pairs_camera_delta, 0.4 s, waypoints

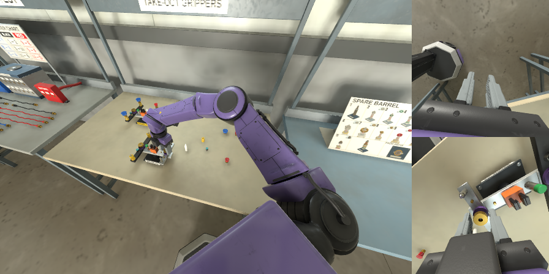R -207 66 713, 0 67 74, -82 -43 39, 37. L -522 321 313, 0 67 75, -72 -52 46, 26. Base. Head -30 48. Camera 669, 0 -66 -75

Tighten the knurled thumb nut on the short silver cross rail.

R: position x=+0 y=+1 z=+0 rotation rx=+0.0 ry=-36.5 rz=-41.2 | L: position x=+0 y=+0 z=+0 | base forward=+0 left=+0 turn_left=+0.0
